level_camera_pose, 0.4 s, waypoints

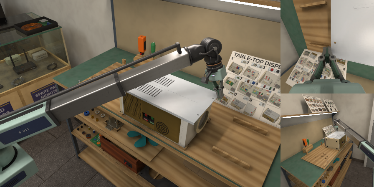R 345 627 818, 29 93 -21, -72 36 59, 0. Base. Camera 829, -1 60 80, 100 2 0
R586657454529593479428536559000 B500500500

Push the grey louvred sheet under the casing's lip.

R583658457528594479428535559000
